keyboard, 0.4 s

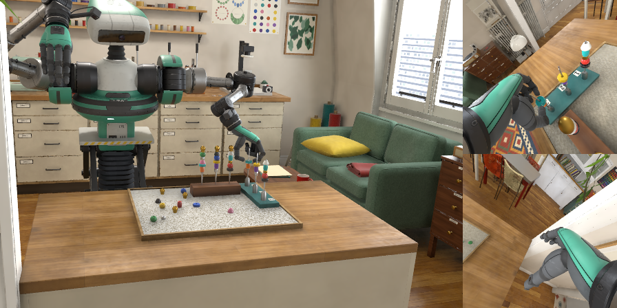R -437 139 1275, 0 100 0, 30 0 -95, 96, tips 15 -12 123, 21 106 124, 4 106 125, -13 107 122, -28 104 102. L 84 450 1633, 0 99 -17, -100 0 -3, 15, tips 17 -25 107, 18 -67 109, 6 -44 68, -10 -42 60, -21 -40 54. Base. Camera 563, 1 25 97, 100 -5 0

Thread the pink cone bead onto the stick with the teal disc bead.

L> a1 r25 s1 thumb 0 0 -1 index 0 0 -1 middle 0 1 4 ring 0 2 3 little 0 0 2
